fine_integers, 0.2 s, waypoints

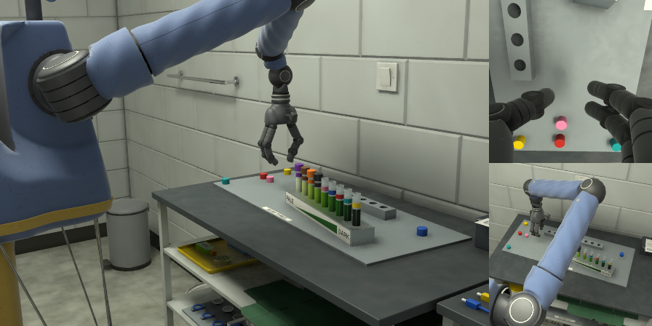R 785 -23 118, -1 -1 -100, -99 13 1, 41, tips 0 -33 176, 15 32 178, -15 31 178. Camera -297 -1522 523, 52 83 -22, 84 -54 -3
78525,-2284,11835,20659,-23522,41,4133,0,-3251,17648,1517,3158,17817,-1517,3106,17800

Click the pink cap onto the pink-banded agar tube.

79926,2753,9944,20743,-23564,60,4095,0,-3304,17641,1517,3257,17809,-1517,3114,17722
